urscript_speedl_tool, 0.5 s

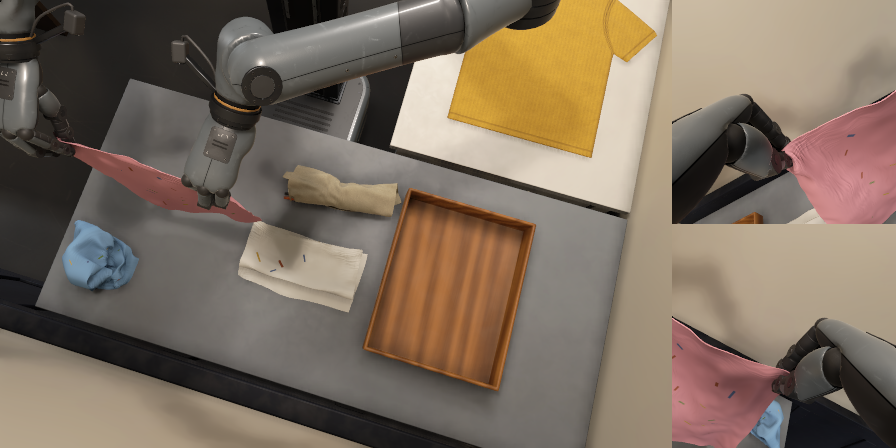R -405 701 265, 12 97 -22, -30 -17 -94, 0, tips 17 39 124, 24 52 125, 6 47 125, -13 47 121. L -191 707 202, -22 97 -12, 28 18 94, 0, tips 13 -42 123, 24 -48 124, 6 -51 125, -13 -48 121. Base. Camera 1165, 0 98 20, 100 0 0

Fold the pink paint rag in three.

speedl(in_tool([-0.020, 0.015, 0.008, 0.00, 0.00, 0.00]), a=5) # right
rq_move(255) # right
set_thumb([0.000, 0.000, 0.000]) # right
set_index([0.000, 0.000, 0.000]) # right
set_middle([0.000, 0.000, 0.000]) # right
set_ring([0.000, 0.000, 0.000]) # right
speedl(in_tool([0.016, -0.015, 0.014, 0.00, 0.00, 0.00]), a=5) # left
rq_move(255) # left
set_thumb([0.000, 0.000, 0.000]) # left
set_index([0.000, 0.000, 0.000]) # left
set_middle([0.000, 0.000, 0.000]) # left
set_ring([0.000, 0.000, 0.000]) # left
set_base([0.000, 0.000, 0.000])
